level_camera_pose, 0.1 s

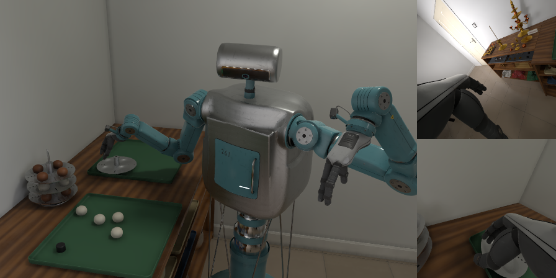R -449 713 1527, -45 87 -19, -39 0 92, 35, tips 15 22 124, 21 72 125, 4 72 125. L 307 439 778, 0 100 0, 65 0 76, 96, tips 15 12 123, 21 -106 124, 4 -106 125. Base. Camera 841, 1 38 92, 100 -2 0
R388678632455587481461500592035t500500500i500500500m500500500 L577610445500600500565500576096t500500500i500500500m500500500 B500500500

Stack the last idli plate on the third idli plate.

R392681641448584486476501597035 L577610444
